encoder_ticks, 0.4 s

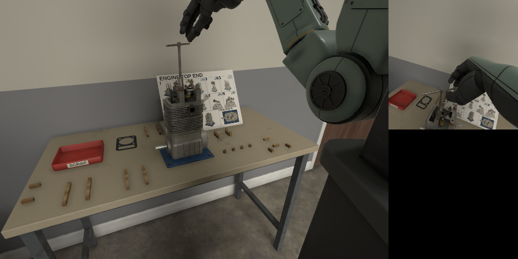R joints -20 -3 139 27 -79 10, 454 287 1213, 6 55 -83, 86 40 32, 24, tips 20 35 149, 31 78 150, 9 78 150, -14 49 79. Torso joints 830. Base. Camera -214 221 1218, 89 7 -45, 8 -100 -1
1819,2016,3628,2356,1149,2156,24,20,35,149,31,78,150,9,78,150,-14,49,79,830,0,0,2048

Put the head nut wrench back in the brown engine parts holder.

2010,1957,3518,2671,1215,2131,19,20,37,149,31,76,150,9,75,150,-14,49,79,830,0,0,2048
